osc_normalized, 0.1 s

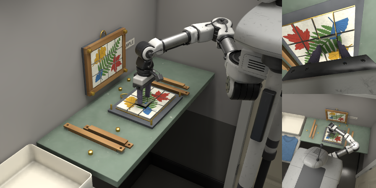R 642 40 54, 0 1 -100, -8 100 1, 53. Base. Camera -57 1033 827, 50 -69 -53, -81 -59 2

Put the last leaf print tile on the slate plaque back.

[-0.001, 0.001, -0.021, 0.000, 0.000, 0.000, 0.22, 0.000, 0.000, 0.000]
